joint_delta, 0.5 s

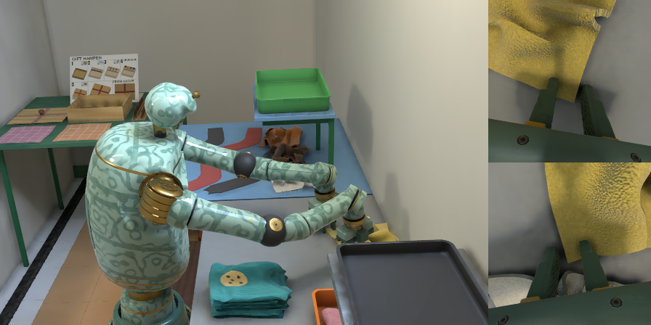R joints 77 9 -49 46 82 -108 -53, 679 -156 15, 11 6 -99, 92 37 12, 25. L joints 78 -5 -54 44 78 -113 -1, 640 29 16, 10 3 -99, -97 -23 -10, 27. Torso joints 246. Base. Camera 141 -1646 1027, 12 91 -40, 99 -15 -5

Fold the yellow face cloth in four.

R501497499492496506494500 L500499499493496508492500
